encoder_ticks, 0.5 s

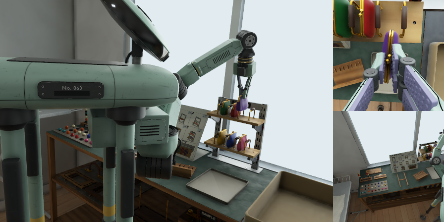R joints -66 120 61 69 83 115 -44, 718 246 1189, 22 18 -96, 55 -84 -3, 8. Torso joints 597. Base. Camera -20 -711 1354, 35 91 -23, 94 -35 6
1301,3413,2745,2838,2988,3352,1549,8,597,0,0,2048

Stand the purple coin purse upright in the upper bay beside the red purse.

1380,3431,2812,2704,3038,3336,1597,7,597,0,0,2048
